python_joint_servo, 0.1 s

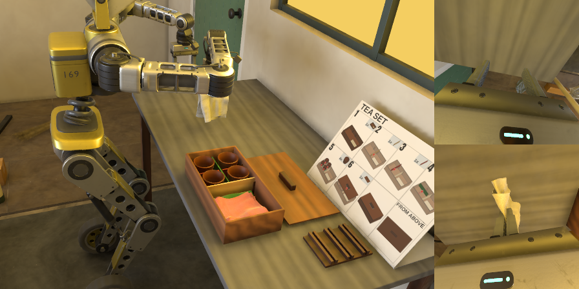R joints 88 20 -83 97 -92 96 71, 421 -32 149, 0 0 -100, 11 -99 0, 3. L joints 96 66 -99 115 90 -86 -39, 394 283 117, 0 0 -100, -100 -4 0, 70. Torso joints 362. Base. Camera -58 -1337 803, 31 79 -53, 94 -32 7
right.servo_j([1.530, 0.351, -1.452, 1.699, -1.601, 1.681, 1.233])
right.gripper.move(0.003)
left.servo_j([1.672, 1.149, -1.726, 2.008, 1.578, -1.495, -0.674])
left.gripper.move(0.070)
torso.move(0.362)
base.move(0.000, 0.000, 0.000)

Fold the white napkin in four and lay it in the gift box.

right.servo_j([1.563, 0.397, -1.420, 1.743, -1.557, 1.719, 1.201])
right.gripper.move(0.000)
left.servo_j([1.673, 1.149, -1.726, 2.008, 1.578, -1.496, -0.673])
